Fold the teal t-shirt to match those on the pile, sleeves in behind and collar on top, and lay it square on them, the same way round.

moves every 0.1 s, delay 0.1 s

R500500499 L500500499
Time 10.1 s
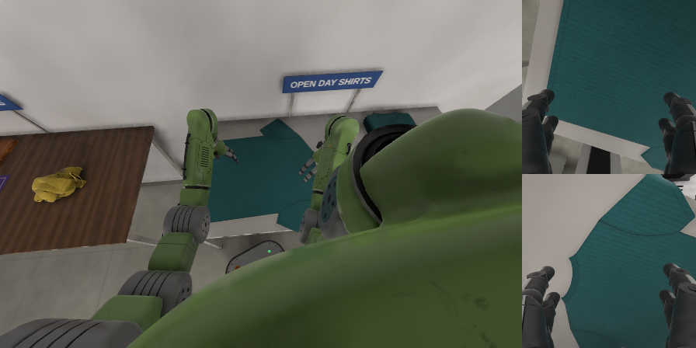C562 R566666346500600500411500455126t518426647i518574647m482574647r482426647e544625275 L459666353500600500589500545126t518574647i518426647m482426647r482574647e457620278 E473562

L500500499
Re500507502
R499501498e501511503 Le500498501
Re501511504 Le500497501
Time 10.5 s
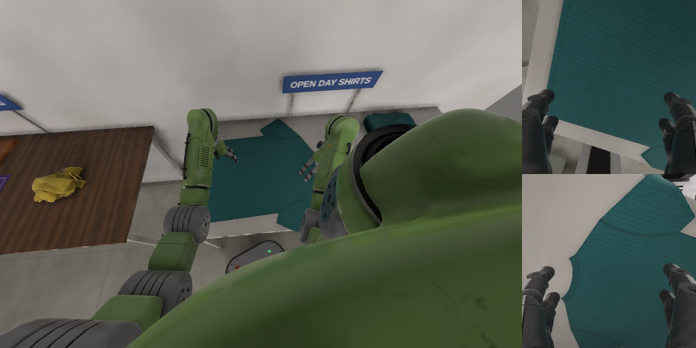C562 R567666346500600500411500455126t518426647i518574647m482574647r482426647e545625275 L459666353500600500589500545126t518574647i518426647m482426647r482574647e457620278 E473562

hold
hold
hold
L499501498 B500500497
B500500487
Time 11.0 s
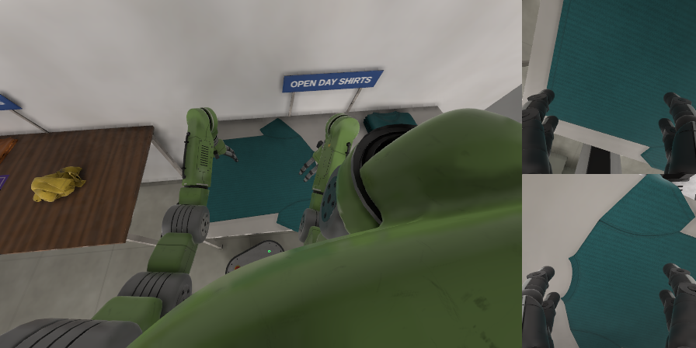C562 R566665346500600500411500455126t518426647i518574647m482574647r482426647e545628276 L459665353500600500589500545126t518574647i518426647m482426647r482574647e457618278 E473562

B500500470
B500500454
B500500442
B500500435
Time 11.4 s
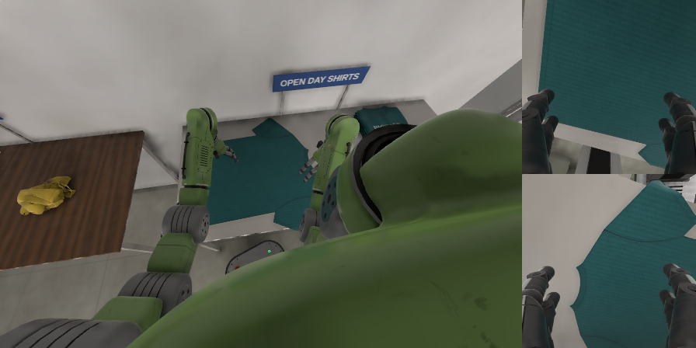C562 R567665346500600500411500455126t518426647i518574647m482574647r482426647e545628276 L459665353500600500589500545126t518574647i518426647m482426647r482574647e457618278 E473562

B500500433
B500500437
B500500446
B500500460
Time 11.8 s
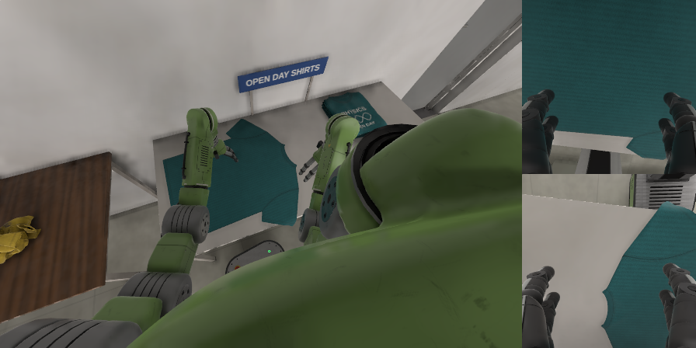C562 R566666346500600500411500455126t518426647i518574647m482574647r482426647e544628276 L459665353500600500589500545126t518574647i518426647m482426647r482574647e456618277 E473562

B500500477
hold
hold
hold
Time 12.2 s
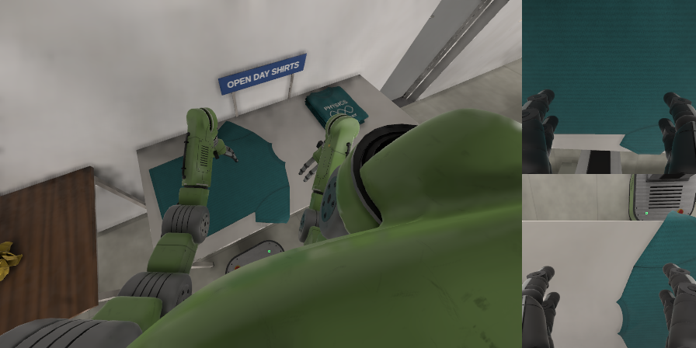C562 R566665346500600500411500455126t518426647i518574647m482574647r482426647e544628276 L458665353500600500589500545126t518574647i518426647m482426647r482574647e456618278 E473562

hold
hold
E499499
E493485
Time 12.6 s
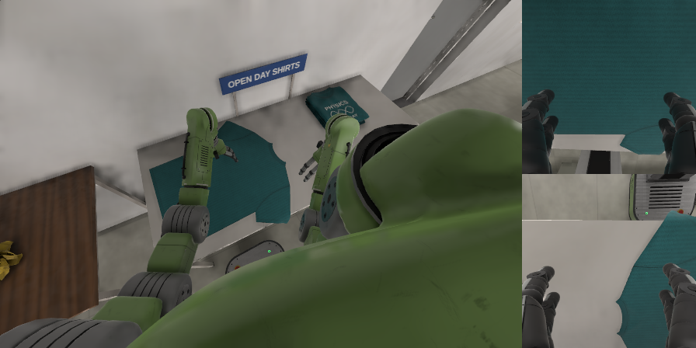C562 R566665346500600500411500455126t518426647i518574647m482574647r482426647e545628276 L459665353500600500589500545126t518574647i518426647m482426647r482574647e457618278 E473562

E482460
E473439
E471436
E479454
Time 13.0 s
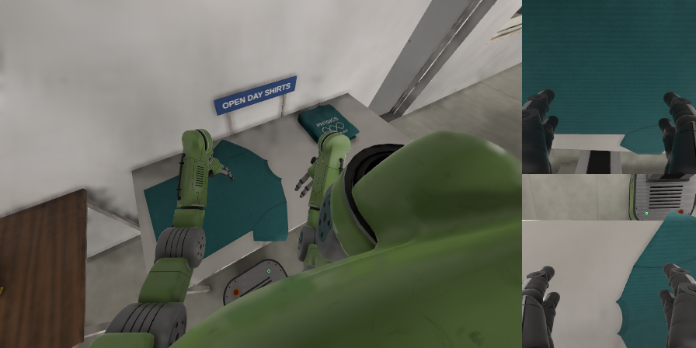C555 R560667347500600500413500450126t518426647i518574647m482574647r482426647e542629276 L452667348500600500586500551126t518574647i518426647m482426647r482574647e454620273 E470555

hold
hold
hold
hold
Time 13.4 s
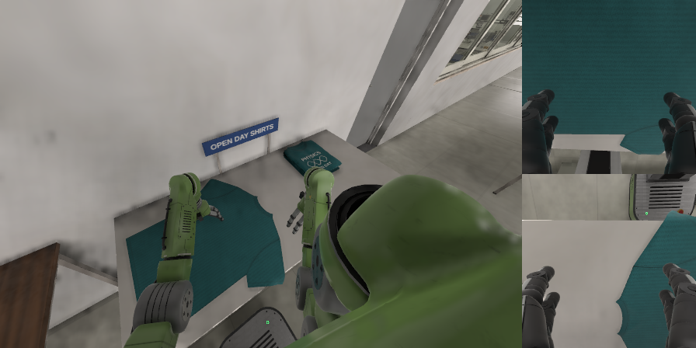C546 R552669349500600500417500444126t518426647i518574647m482574647r482426647e539632277 L444669342500600500582500557126t518574647i518426647m482426647r482574647e452622267 E466546

hold
hold
R492502501t500503500i500498500m500498500r500502500 L494502490t500497500i500503500m500503500r500497500
R484504504t500508500i500492500m500492500r500508500e499498502 L488503482t500492500i500509500m500509500r500491500
R478506505t500512500i500488500m500488500r500512500 L484503476t500488500i500512500m500512500r500488500
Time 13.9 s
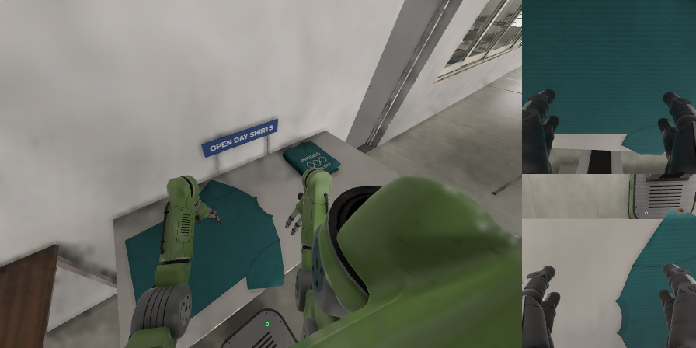C546 R549670350500600500417500444126t518428647i518572647m482572647r482428647e539632277 L442670339500600500582500557126t518572647i518428647m482428647r482572647e451623265 E466546

R476506505t500510500i500489500m500489500r500511500 L482504474t500490500i500511500m500511500r500489500
R475507504t500508500i500489500m500489500r500511500 L482506471t500492500i500511500m500511500r500489500
R474507504t500505500i500489500m500489500r500511500 L481505470t500494500i500511500m500511500r500489500
R473509502t500505500i500489500m500489500r500511500 L480506469t500495500i500511500m500511500r500489500
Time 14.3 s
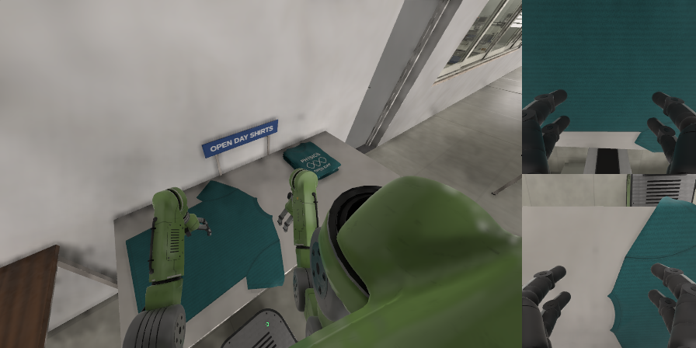C546 R539674353500600499417500444100t518441647i518557647m482557647r482443647e539634279 L435672329500600500582500557100t518559647i518443647m482443647r482557647e450627256 E466546

R472509499t500506500i500489500m500489500r500511500 L480508467t500494500i500511500m500511500r500489500
R472510493t500507500i500489500m500489500r500511500 L480509465t500493500i500511500m500511500r500489500
R473511488501499500500t500508500i500489500m500489500r500511500 L480509464t500492500i500511500m500511500r500489500
R472512482t500508500i500489500m500489500r500511500 L480509464t500491500i500512500m500512500r500488500
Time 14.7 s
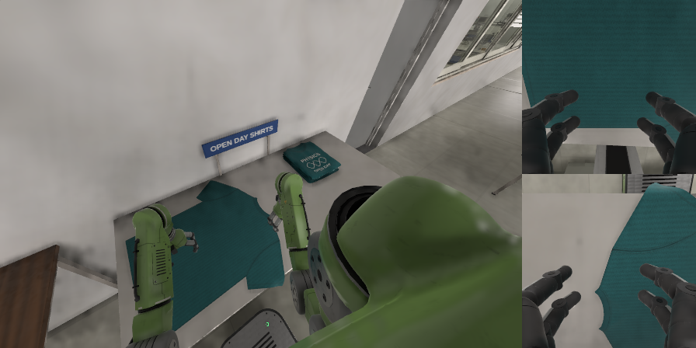C546 R527677352501600500417500444079t518449647i518544647m482544647r482456647e538636279 L426675315500600500582500557078t518551647i518457647m482457647r482544647e449631244 E466546

R469512478t500509500i500490500m500490500r500510500 L480510463t500491500i500510500m500510500r500490500
R466513475500500501500t500509500i500495500m500495500r500505500 L482511464t500491500i500505500m500505500r500495500
R464514474t500509500i500496500m500496500r500504500 L484512464t500491500i500503500m500503500r500497500
R466515476t500500499i500497499m500497499r500503499 L486512465t500497500i500507499m500507499r500494499
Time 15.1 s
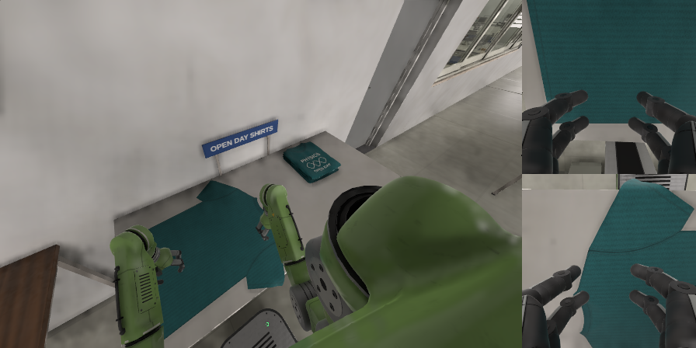C546 R514683343501600500418501443058t518460647i518534647m482534647r482466647e538640273 L419679300500600500582500557057t518539647i518466647m482466647r482534647e450634233 E466546

R470516479t500508498i500484496m500484496r500516496 L488512466t500487497i500522494m500522494r500478494
R478515484t500503500i500499500m500499500r500501500 L490513467t500496500i500499500m500499500r500500499
R487515488t500505501i500503501m500503501r500497501 L491514468t500498500i500493501m500493501r500506501
R494514488t500502501 L492515469
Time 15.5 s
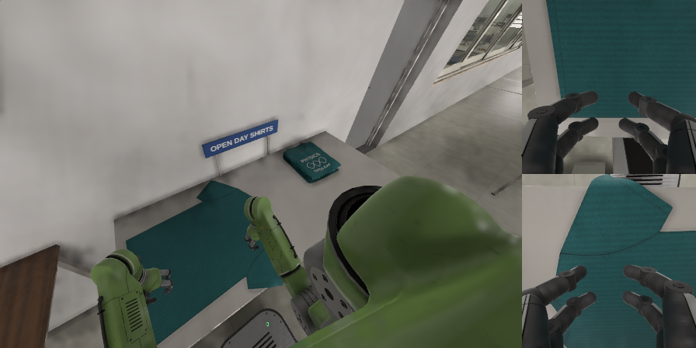C546 R502689335501600500418501443045t518466646i518527646m482527646r482473646e540643270 L413684286500600500582500557039t518531646i518476645m482476645r482524645e453636223 E466546

R499514486 L493515469
R504514483 L494515470
R507513480 L495515471
R510513477 L497516473
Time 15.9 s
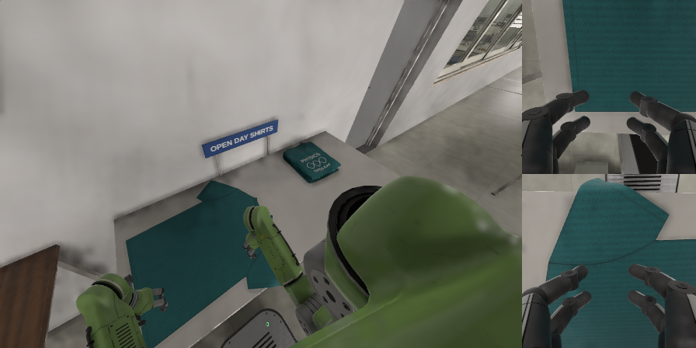C546 R502695329500600500418500443047t518468647i518531647m482531647r482469647e543644266 L410690273500600500582500557048t518532646i518468646m482468646r482531646e458638215 E466546

R512513476 L497516474
R513512474 L498516476
R514512474 L499515478
R515511475 L500515480e512504492
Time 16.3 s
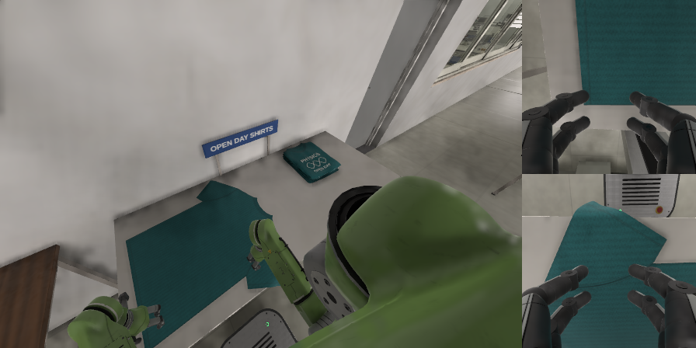C546 R507699319500600500418500443047t518468647i518531647m482531647r482469647e549644256 L409697262500600500582500557048t518532646i518468646m482468646r482531646e464639210 E466546

R515510475e517491477 L501514481e512506493
R514509476e516489478 L502513483
R514509478e515488480 L501512486
R513509480 L503513487500500500500
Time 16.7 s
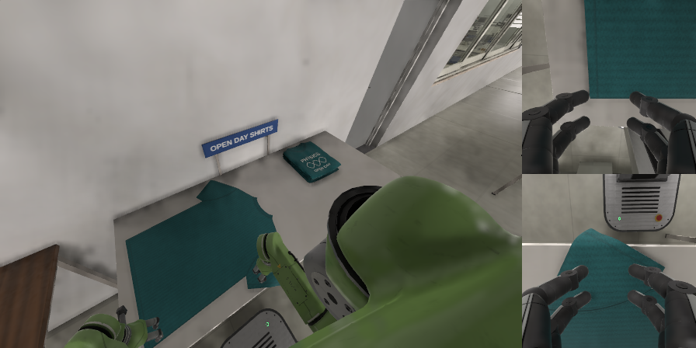C546 R513702308500600500418500443047t518468647i518531647m482531647r482468647e556640247 L409701255500600500582500557048t518532646i518468646m482468646r482531646e468640207 E466546

R511507483 L502510489
R507504490
L501502498
L500501500
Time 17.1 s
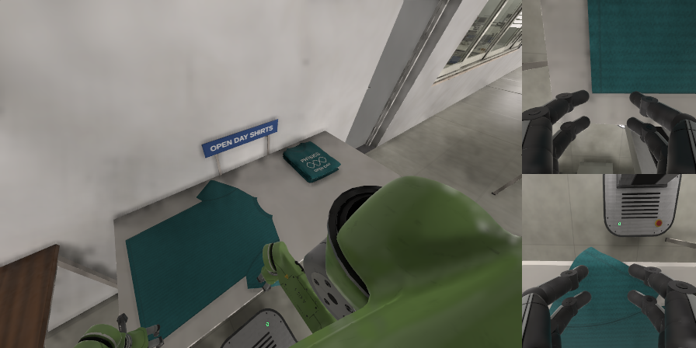C546 R517704303500600500418500443047t518468647i518531647m482531647r482468647e561636240 L410704251500600500582500557048t518532646i518468646m482468646r482531646e471640206 E466546

hold
hold
hold
R500502500 L500502500
R500503500
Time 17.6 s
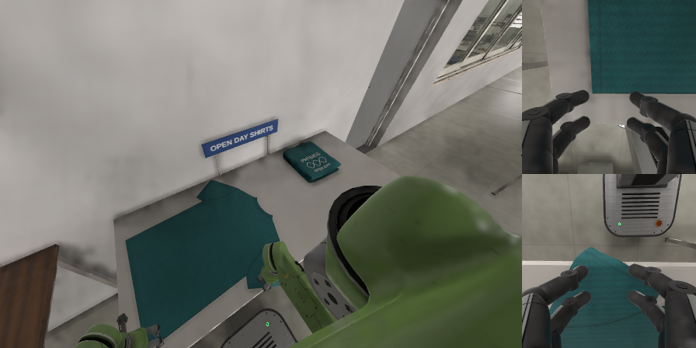C546 R517704303500600500418500443047t518468647i518531647m482531647r482468647e561636240 L410704251500600500582500557048t518532646i518468646m482468646r482531646e472640205 E466546

hold
hold
hold
R502504500 L502505500
R503508500 L503508501
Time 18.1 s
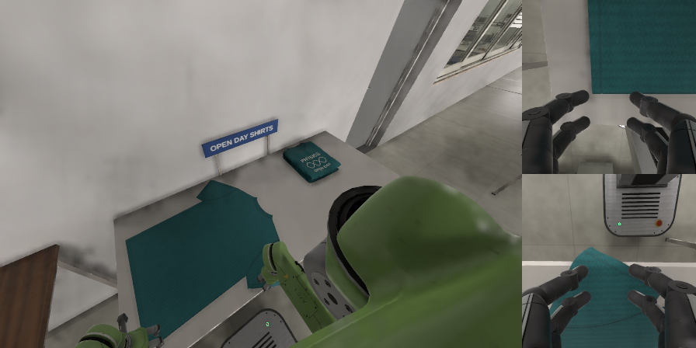C546 R517705303500600500418500443047t518468647i518531647m482531647r482468647e561637240 L410705251500600500582500557048t518532646i518468646m482468646r482531646e471640206 E466546

R503511500 L504511502
R503512499 L505512502
R503513500 L505513502
R502513500 L504513502
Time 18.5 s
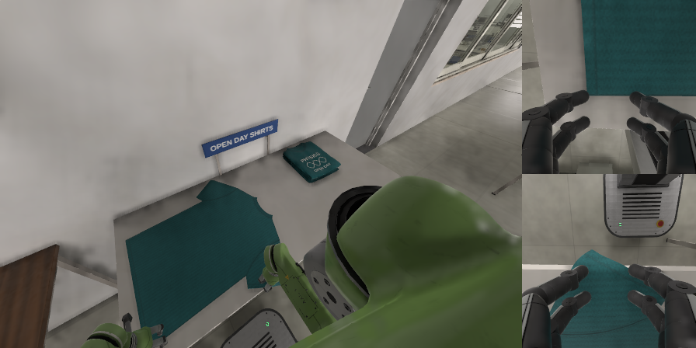C546 R518709303500600500418500443047t518468647i518531647m482531647r482468647e560637239 L411708252500600500582500557048t518532646i518468646m482468646r482531646e472641205 E466546

R501512500 L502513501
R501512500 L501512500
R501511500 L501511500
R500509500 L500509500
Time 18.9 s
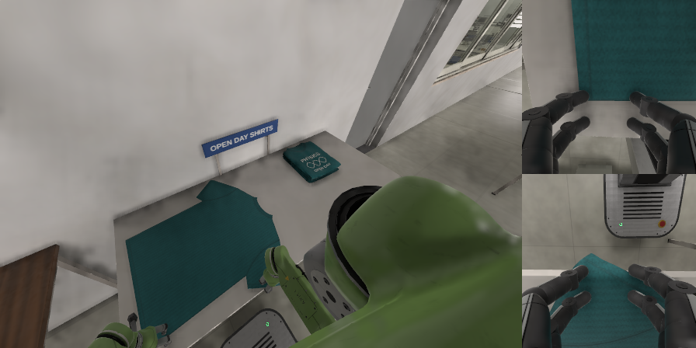C546 R519714303500600500418500443047t518468647i518531647m482531647r482468647e560638239 L413714252500600500582500557048t518532646i518468646m482468646r482531646e472642204 E466546

R500507500 L500507500
R500506500 L500506500
R500505499
Rm500501500r500499500 L501504500
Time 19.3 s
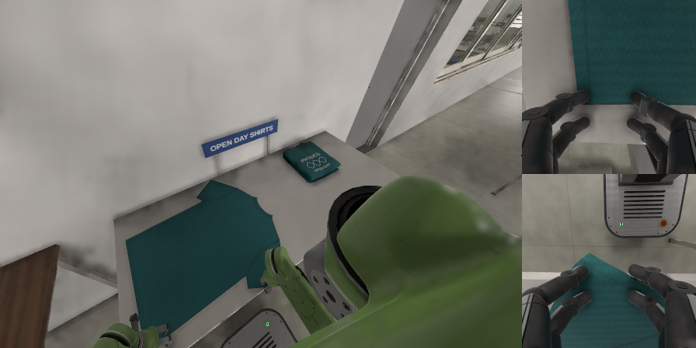C546 R519716303500600500418500443047t518468647i518531647m482531646r482469647e559638240 L412716253500600500582500557048t518532646i518468646m482468646r482531646e471642205 E466546

hold
Li500499501
hold
Rm500502501
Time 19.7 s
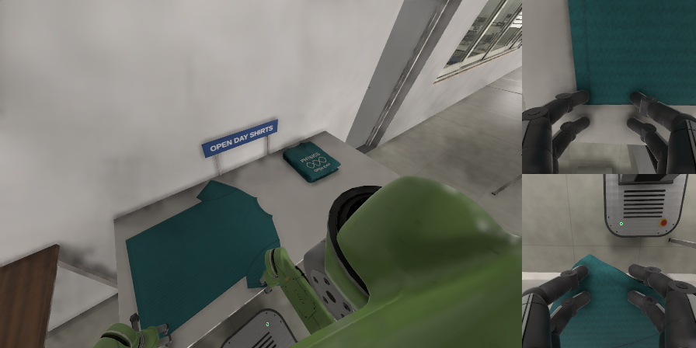C546 R518716303500600501418500443047t518468647i518531647m482531646r482468646e559638240 L412716253499600500582500557048t518532646i518468646m482468646r482531646e471642205 E466546

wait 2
Lt500500501i500499502
Rt500502500i500498500m500500501r500501501 Lt500498500i500501501m500502500r500498500
R501505500t500505499i500493499m500495500r500506500 L501504500t500494499i500508499m500509499r500491499
R502504501t500511497i500484496m500485497r500515497 L502504501t500486496i500520495m500520495r500480495
Rt500519494i500473491m500473492r500527492 Lt500477492i500533488m500532488r500468488
R502504501t500523492i500469487m500468488r500532488 L502503501t500477492i500531488m500530487r500470487
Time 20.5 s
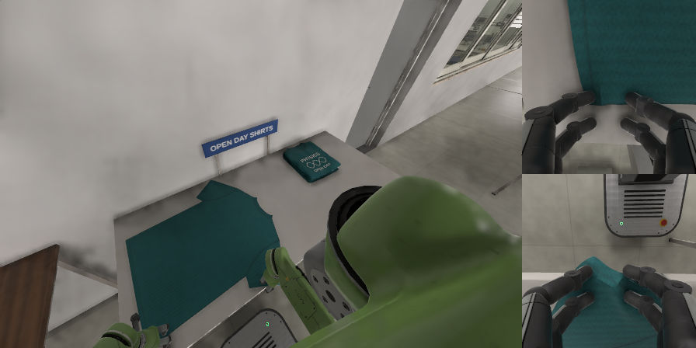C546 R519716303500600501418500443028t518476645i518521645m482523645r482477645e559638240 L413716253500600500582500557026t518522644i518481644m482481644r482518644e471642205 E466546

Rt500495503i500509504m500508504r500492504 L502502501t500486496i500517494m500516494r500484494
R502501501t500489505i500518507r500484507 L502501501t500495501i500505501m500505501r500495501
R502501501t500488505m500519507r500481507 L502500501t500499501i500500502m500501502r500499502
R503503500t500499501i500505502r500488504 L502501501t500505503i500493504m500493504r500507504
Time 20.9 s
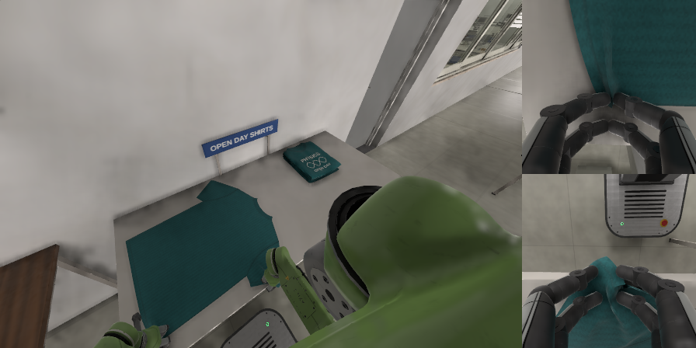C546 R520716304500600501418500443025t518479646i518519645m482518645r482482645e558638239 L414717253500600500582500557001t518511643i518494641m482494641r482506641e471642204 E466546

Ri500497500m500501501r500500501 L502502502t500509504i500486505m500487505r500514505
R502505500t500508498i500487497m500488497r500512497 L502501502t500507504i500488505m500489505r500512505
R503505500t500516494i500476491m500475490r500525490 L502502502t500507503i500491503
R503504500t500524489i500467483m500465482r500535482 L502503501t500502502i500497502m500500501r500500501
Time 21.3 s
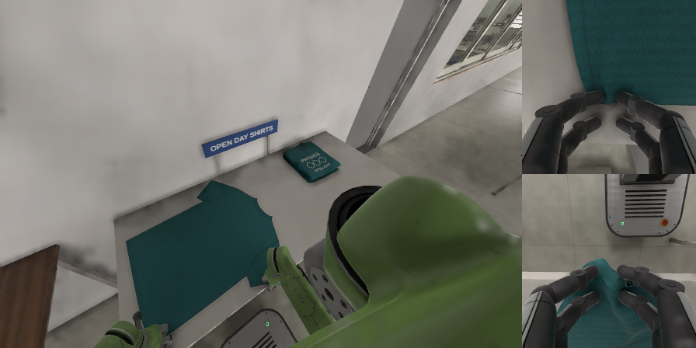C546 R520716304500600501418500443016t518483645i518514644m482516645r482484645e558638239 L414716254500600500582500557016t518516646i518484645m482482646r482518646e471642204 E466546

R502502501t500521490i500472484m500470484r500529484 L502503501t500498499i500504499m500507498r500493498
R501501501t500512495i500485492m500478489r500522489 L502504501t500491497i500513496m500515494r500485494
R501501501t500492505i500512507m500508505r500492505 L502504501t500484493i500524490m500524489r500476489
R501501501t500497502i500503504m500499501r500501501 L502503501t500480491i500528485m500528485r500472485
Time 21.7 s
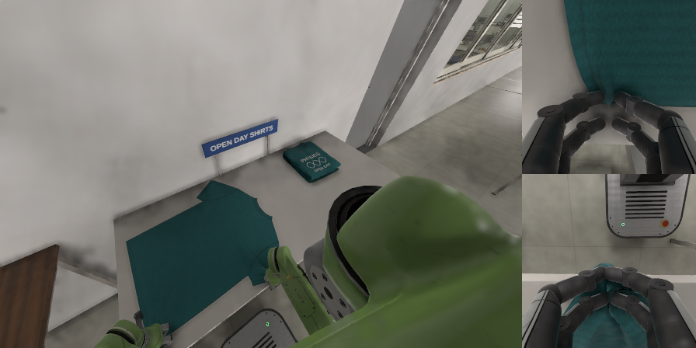C546 R521717304500600500418500443000t518492643i518502640m482508643r482492643e557638238 L415716254500600500582500557004t518511644i518491643m482492643r482508643e471642203 E466546

R501502501t500494503i500509505m500507503r500493503 L502501501t500479489i500529482m500527483r500473483
Rt500501500i500501501m500499500r500501500 L502501501t500478488i500531480m500529481r500471481
R501502500t500510496i500487494m500486494r500514494 L502502502t500476486i500535476m500532478r500468478
Rt500502501i500499501m500500502r500500502 L502502502t500475484i500536474m500533476r500467476
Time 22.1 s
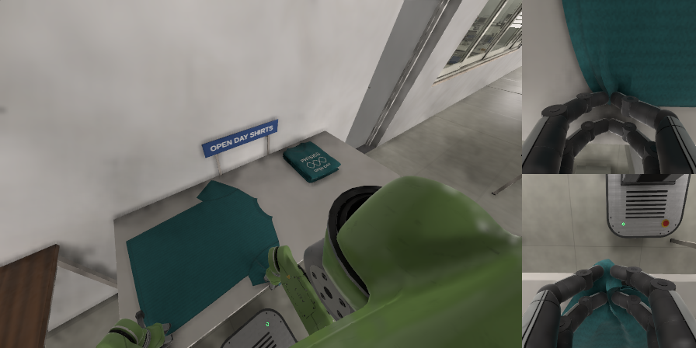C546 R521716305500600500418500443005t518488645i518509645m482510644r482491644e556638238 L416716255500600500582500557000t518508643i518492643m482495642r482505642e471642203 E466546

Rt500500502i500501503m500505503r500494503 L502501501t500474484i500538473m500534475r500466475
Rt500500502i500501503m500505502 L502501501t500474483i500538472m500535474r500465474
Rt500503500i500497501
Rt500504500i500495500
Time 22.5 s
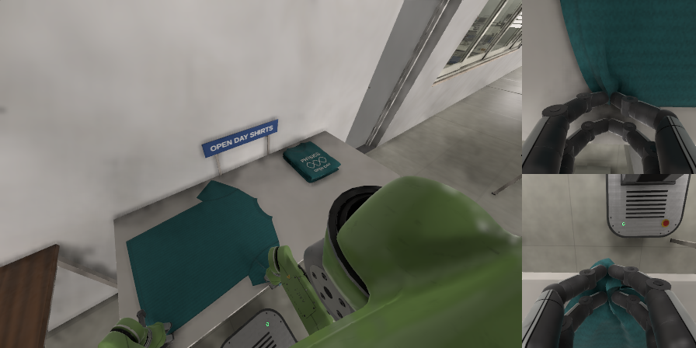C546 R521716305500600501418500443000t518491646i518507647m482511645r482490645e556638238 L417716255500600500582500557000t518508643i518492643m482495642r482505642e471642203 E466546

Rt500504500i500495500r500497501
Rt500505500i500495499
Rt500506500i500495499
Rt500507499
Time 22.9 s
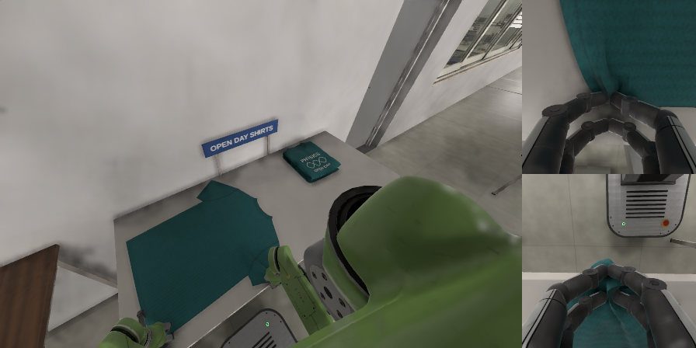C546 R521716305500600501418500443000t518493648i518505648m482512645r482489645e556638238 L417716255500600500582500557000t518508643i518492643m482495642r482505642e471642203 E466546

Rt500509496i500486494m500493498r500507498
Rt500522487i500467479m500474487r500526487
Rt500532477i500453462m500461473r500539473
Rt500535474i500451457m500459469r500541469
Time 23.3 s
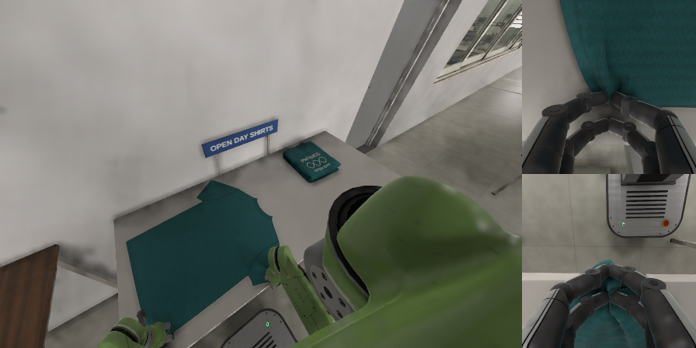C546 R521716305500600500418500443000t518496647i518505648m482509644r482493644e556638238 L417716255500600500582500557000t518508643i518492643m482495642r482505642e471642203 E466546

Rr500540469 L500502500
Rt500533475
R499498499 L500499500
R498492499 L500496501499500499500
R497486501499500499500t500532476 L499494501498500499500
R497483503 L499492502498500499500
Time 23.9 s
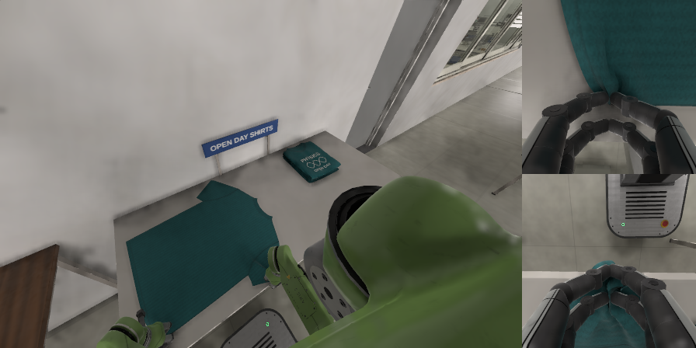C546 R521714304500600500418500443000t518497646i518505648m482508644r482493644e557638238 L416715255501600499582500557000t518508643i518492643m482495642r482505642e471642203 E466546

R496480505498500499500 L498491503498500498500
R495479506 L497490504497500498500
R492477510498500499500 L496490505497500498500
R490476513498500499500 L495489507497500498500
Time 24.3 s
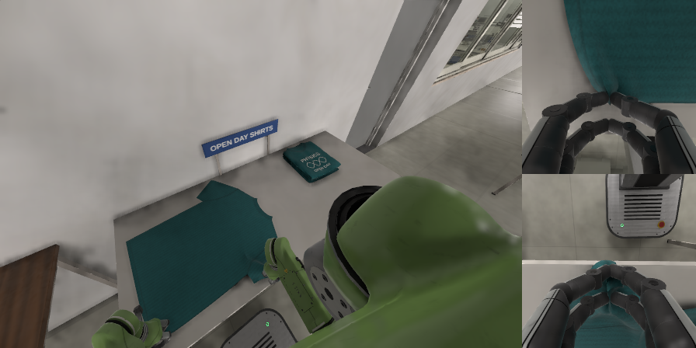C546 R519705307501600498418500443000t518497646i518505648m482508644r482493644e556638241 L416711257503600496582500557000t518508643i518492643m482495642r482505642e468641205 E466546

R488476517498500499500 L494489508496500497500
R486476520498500498500 L493488510496500497500
R483478522498500498500 L492489511497500498500
R481480524498500499500 L491490512497500498500
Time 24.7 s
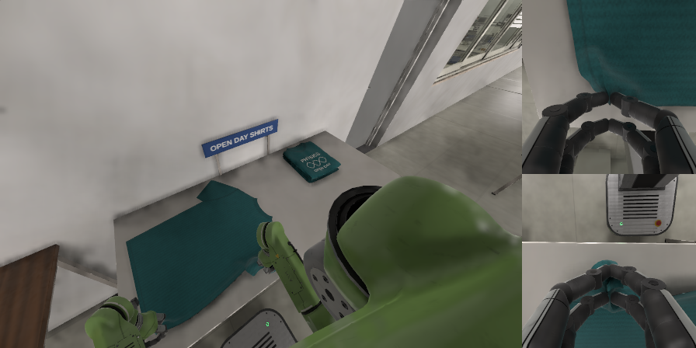C546 R514694314504600495418500443000t518497646i518505648m482508644r482493644e552639250 L413705260507599491582500557000t518508643i518492643m482495642r482505642e463641210 E466546

R481483526498500499500 L491492512497500498500
R481485526498500499500 L491492513497500498500
R481488525499500499500 L491494512497500498500
R482491524499500499500 L491495512497500498500
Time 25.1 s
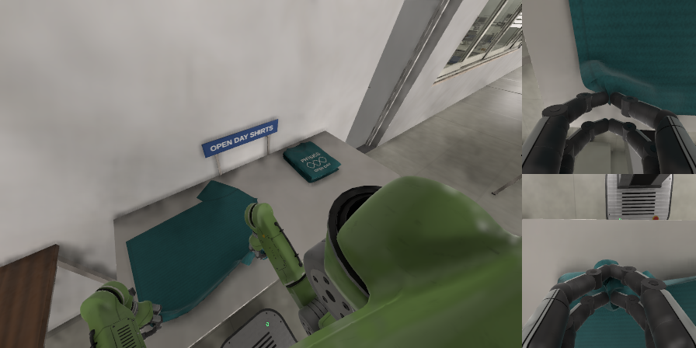C546 R505686325505600492418500443000t518497646i518505648m482508644r482493644e544639264 L409701265510599486582500557000t518508643i518492643m482495642r482505642e457640217 E466546

R484494523499500499500 L492497511497500498500
R485496521e485490524 L493497510498500498500e492498509
R488497517499500500500e493493511 L494498508499500499500e490498511
R491498512 L495500506499500499500
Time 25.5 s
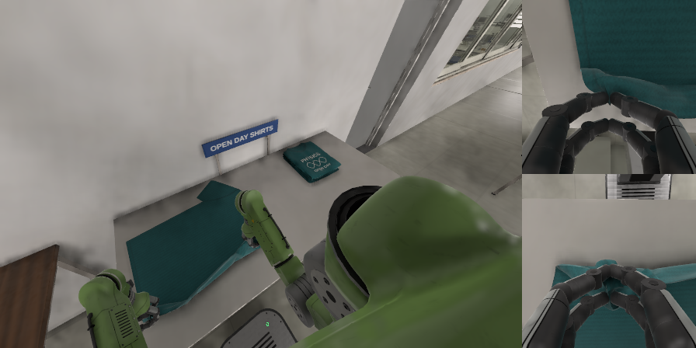C546 R498684334507599491418500443000t518497646i518505648m482508644r482493644e536637276 L406700270512598483582500557000t518508643i518492643m482495642r482505642e451639223 E466546

R495500507 L498501503
hold
hold
hold
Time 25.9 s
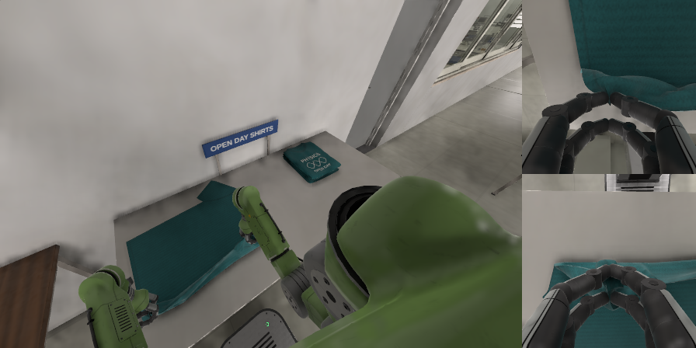C546 R497684337507599490418500443000t518497646i518505648m482508644r482493644e534636280 L405700271513597482582499557000t518508643i518492643m482495642r482505642e449639225 E466546

hold
hold
L501501499
hold
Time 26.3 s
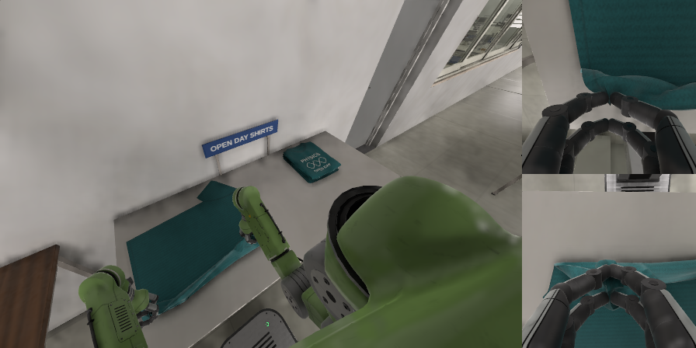C546 R496684337507599490418500443000t518497646i518505648m482508644r482493644e534637280 L405700271513597482582500557000t518508643i518492643m482495642r482505642e448639225 E466546

hold
hold
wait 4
R497501505 L498500502499500500500
R492501510499500499500 L496500505
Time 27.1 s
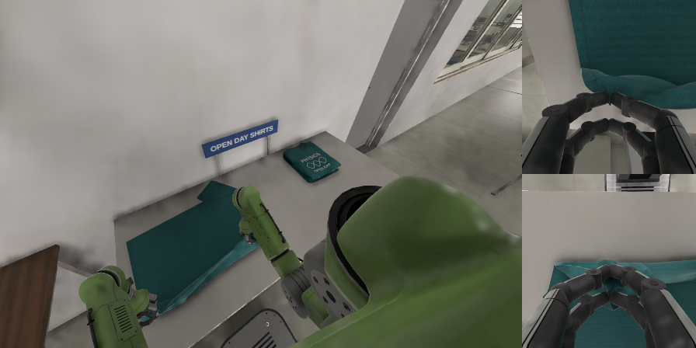C546 R496684337507599490418500443000t518497646i518505648m482508644r482493644e534637280 L405700271513597482582500557000t518508643i518492643m482495642r482505642e449639225 E466546

R488501516 L494500508498500499500
R486502519 L493501509498500498500
R484504521499500499500 L492502510498500498500
R483506523 L492503511498500498500
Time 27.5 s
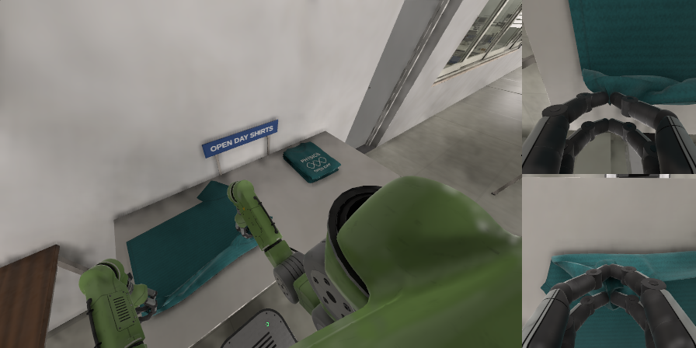C546 R491684344508599488418500443000t518497646i518505648m482508644r482493644e529636287 L402700274515597479582500557000t518508643i518492643m482495642r482505642e445638230 E466546

R482508525499500499500 L492503512497500499500
R481510525499500500500 L491504512497500499500
R481513525499500500500 L491506512497500498500
R482517525499500499500 L491507512497500498500
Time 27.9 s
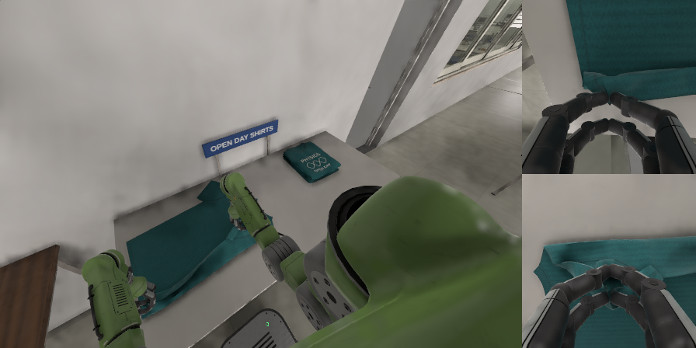C546 R483688355510599486418500443000t518497646i518505648m482508644r482493644e521634299 L398701280517595475582500557000t518508643i518492643m482495642r482505642e439636237 E466546

R483520523499500499500 L492508511497500498500
R485522520499500500500 L493509510497500498500
R488523516499500500500 L494510508498500498500
R490524514 L495511507498500498500
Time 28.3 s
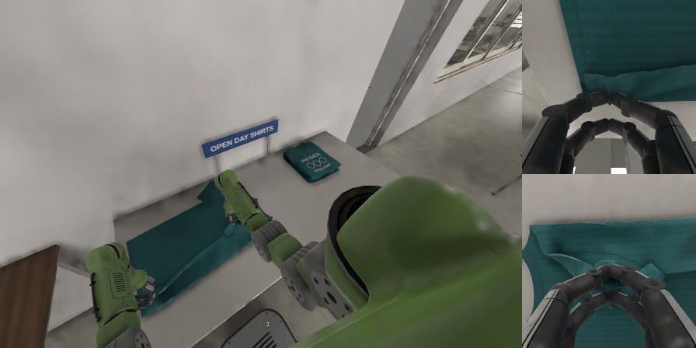C546 R476697364512598483418500443000t518497646i518505648m482508644r482493644e513632310 L395705284521593470582500557000t518508643i518492643m482495642r482505642e433634244 E466546

R492524510500500500500 L497511505497500498500
R494523508499500500500 L498510504
R496521505 L498509502498500499500
R498519503500500500500 L499508501498500499500
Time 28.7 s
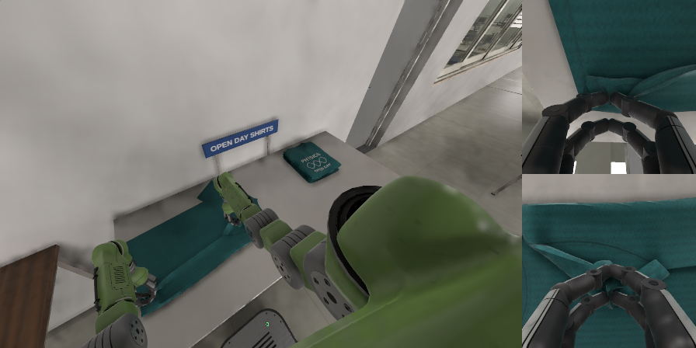C546 R473706369513597481418500443000t518497646i518505648m482508644r482493644e507627318 L394709286523591466582500557000t518508643i518492643m482495642r482505642e428632250 E466546

R499517501500500499500 L500507501499500499500
R500512500 L500506500499500499500
R501507499 L500504499
R501503499
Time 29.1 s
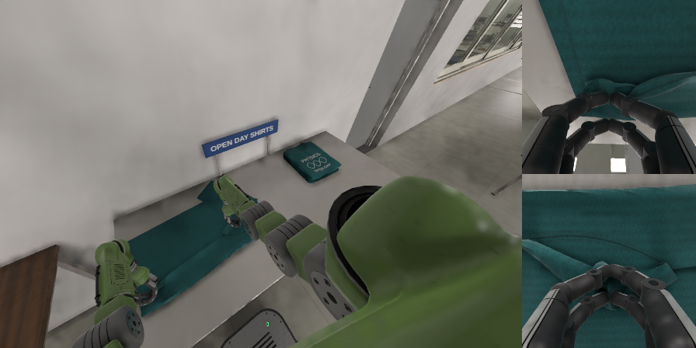C546 R472713370514597480418500443000t518497646i518505648m482508644r482493644e504623322 L393712287525590464582500557000t518508643i518492643m482495642r482505642e425630253 E466546

hold
hold
hold
hold
hold
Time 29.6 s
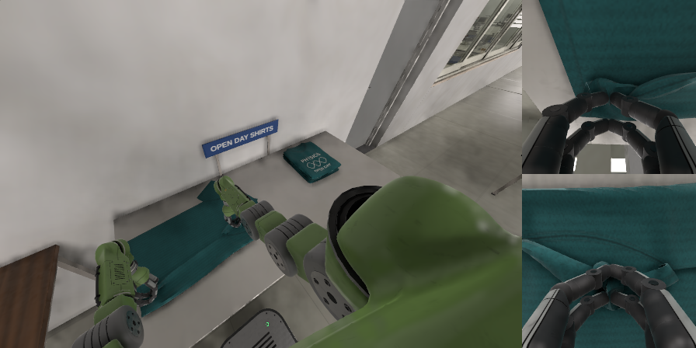C546 R472713370514597480418500443000t518497646i518505648m482508644r482493644e504623322 L393712287525590464582500557000t518508643i518492643m482495642r482505642e425630254 E466546

R501499499
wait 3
Rt500529479i500454462m500462473r500537473 L500500499t500476486i500535476m500532478r500468478
Rt500517489i500470480m500475487r500524487 L499500499t500488495i500520490m500516492r500484492
R500501500t500496498i500499495m500498499r500501499 Lt500503502i500499501m500496502r500504502
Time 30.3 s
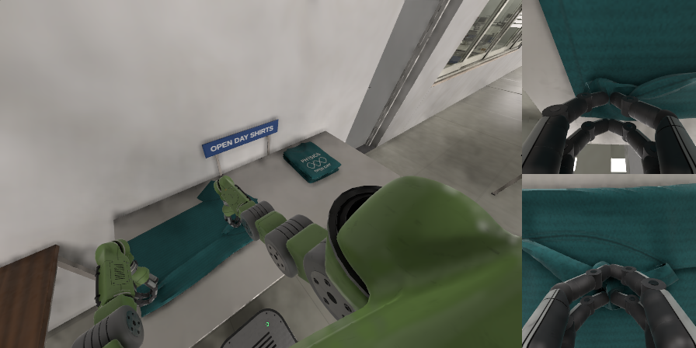C546 R472712370514597480418500443000t518497646i518505648m482508644r482493644e504624322 L393712287525590464582500557000t518508643i518492643m482495642r482505642e425630254 E466546

Rt500495500i500504498m500501502r500498502 L499501499t500509503i500491503m500488504r500512504
Rt500491500i500510499m500507502r500492502 L498501498t500513502i500486503m500486503r500514503
R501500499t500494501i500506501m500506502 L498500498t500507501i500491502m500492502r500508502
Rt500491501i500509501m500509501r500491501 L499500498t500506501i500492501m500492501r500508501
